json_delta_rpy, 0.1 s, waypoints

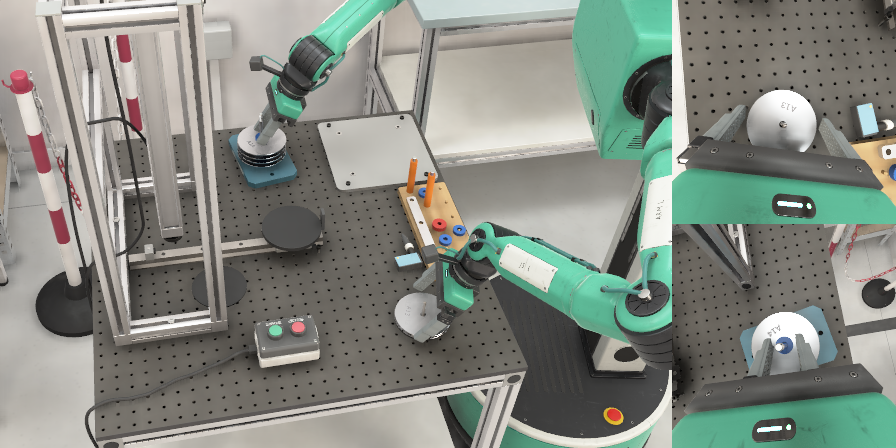R 772 -92 77, 49 10 -86, 21 -98 0, 34. L 451 337 25, 50 -3 -87, -5 -100 0, 110. Base. Camera 651 1314 1231, -2 -70 -71, -100 -1 4

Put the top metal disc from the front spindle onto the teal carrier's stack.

{"right": {"position": {"x": 0.6, "y": 0.4, "z": 0.2}, "rotation": {"roll": 0.0, "pitch": 0.4, "yaw": 0.5}}, "left": {"position": {"x": -0.1, "y": 0.3, "z": -0.9}, "rotation": {"roll": -0.4, "pitch": -0.2, "yaw": -0.5}, "grip": 0.92}}
